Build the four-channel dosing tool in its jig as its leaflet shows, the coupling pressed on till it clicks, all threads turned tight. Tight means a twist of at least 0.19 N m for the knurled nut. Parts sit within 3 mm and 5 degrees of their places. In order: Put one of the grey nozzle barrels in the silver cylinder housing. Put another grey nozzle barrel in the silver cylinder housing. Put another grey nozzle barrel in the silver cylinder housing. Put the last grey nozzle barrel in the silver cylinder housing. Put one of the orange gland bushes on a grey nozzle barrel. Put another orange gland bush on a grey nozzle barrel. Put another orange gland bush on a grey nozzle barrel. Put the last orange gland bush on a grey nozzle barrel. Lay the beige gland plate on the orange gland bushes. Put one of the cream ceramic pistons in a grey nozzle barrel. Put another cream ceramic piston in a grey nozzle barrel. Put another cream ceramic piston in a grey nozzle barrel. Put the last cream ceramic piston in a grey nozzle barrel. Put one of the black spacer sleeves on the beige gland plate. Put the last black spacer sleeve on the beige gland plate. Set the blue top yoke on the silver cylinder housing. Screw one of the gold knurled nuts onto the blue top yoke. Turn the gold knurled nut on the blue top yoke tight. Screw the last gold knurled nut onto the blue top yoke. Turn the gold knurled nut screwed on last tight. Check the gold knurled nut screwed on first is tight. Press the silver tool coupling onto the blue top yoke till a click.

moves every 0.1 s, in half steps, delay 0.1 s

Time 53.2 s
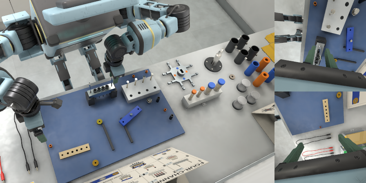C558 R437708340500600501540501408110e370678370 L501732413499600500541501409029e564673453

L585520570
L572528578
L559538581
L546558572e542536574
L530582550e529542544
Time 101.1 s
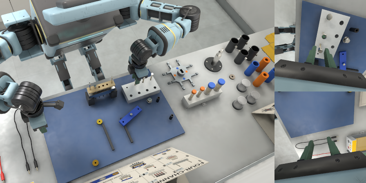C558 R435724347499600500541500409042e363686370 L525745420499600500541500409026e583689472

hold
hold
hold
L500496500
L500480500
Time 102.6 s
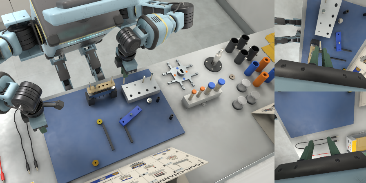C558 R435724347499600500541500409042e363686370 L508718407499600501541501409012e569673458

L407472478e431472450
L407482487e434476458
L413496493
L441516496
L472528497
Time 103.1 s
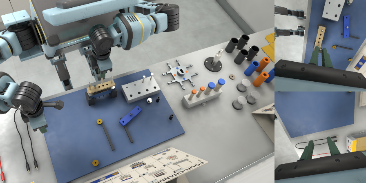C558 R435724347499600500541500409042e363686370 L484713403500600500541501409012e550666445

L494522499
hold
hold
hold
L502508501
L502514501
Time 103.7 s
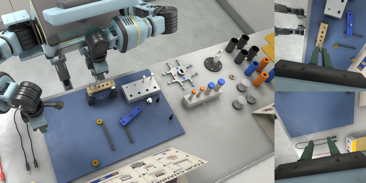C558 R435724347499600500541500409042e363686370 L482717403499600500542501409012e548668443

L500516500
L500516500
L500516500
L500516500
L500510500
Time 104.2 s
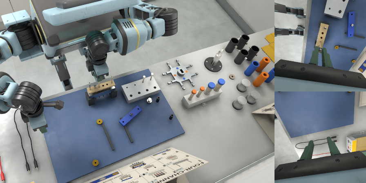C558 R435724347499600500541500409042e363686370 L483721403499600500542501409012e549670442

L500504500
hold
hold
L500524500498502499500
L498548499
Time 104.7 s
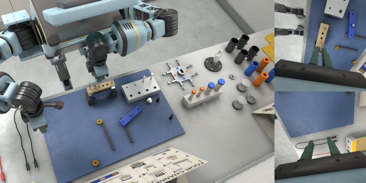C558 R435724347499600500541500409042e363686370 L483722403499600500541500409012e549670442

L498558499
L498554499e502518492
L500538500
L500518500
L500506500
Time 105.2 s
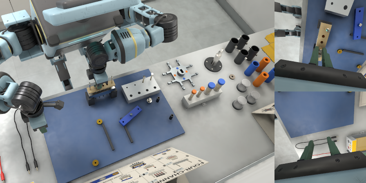C558 R435724347499600500541500409042e363686370 L482735403499600500541500409012e550675440

hold
hold
L500502500500500500514
hold
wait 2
L502488501
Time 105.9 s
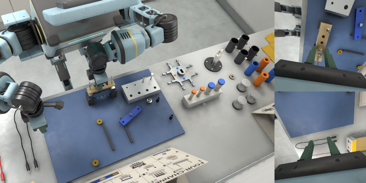C558 R435724347499600500541500409042e363686370 L482736403499600500541500409026e550676440

L502470501
L512448504
L528430510
L551436520
L572462531
